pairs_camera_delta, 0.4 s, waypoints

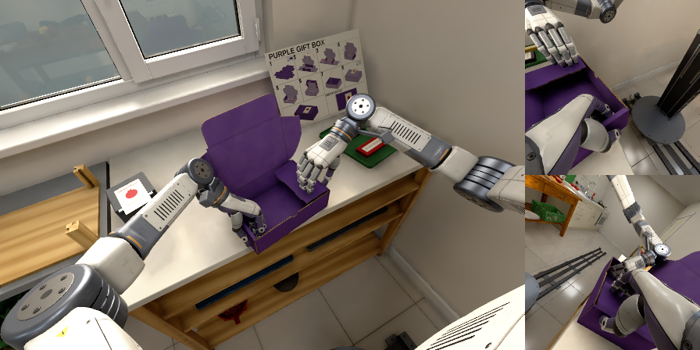R 150 29 658, -12 82 56, -80 26 -54, 47, tips 16 17 124, 21 79 126, 4 78 125, -12 74 122, -27 76 109. L -29 171 623, 14 95 27, -95 21 -23, 3, tips 18 -39 123, 21 -58 125, 4 -56 123, -12 -54 120, -27 -56 109. Base. Camera 1440, -9 -69 -72

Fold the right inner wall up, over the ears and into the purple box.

R: position x=+0 y=+1 z=+5 rotation rx=+3.6 ry=+3.0 rz=-0.9 grip=-2 thumb thumb_x=+0 thumb_y=+0 thumb_z=+0 index index_x=+0 index_y=-1 index_z=+0 middle middle_x=+0 middle_y=+0 middle_z=-1 ring ring_x=+0 ring_y=-1 ring_z=+0 little little_x=+0 little_y=+0 little_z=+0 | L: position x=+0 y=+5 z=+3 rotation rx=-0.6 ry=+0.2 rz=+0.3 grip=-3 thumb thumb_x=-4 thumb_y=-34 thumb_z=-20 index index_x=-1 index_y=+21 index_z=-9 middle middle_x=+1 middle_y=+4 middle_z=-2 ring ring_x=+0 ring_y=-2 ring_z=+1 little little_x=+0 little_y=+0 little_z=+0 | base forward=+0 left=+0 turn_left=+0.0
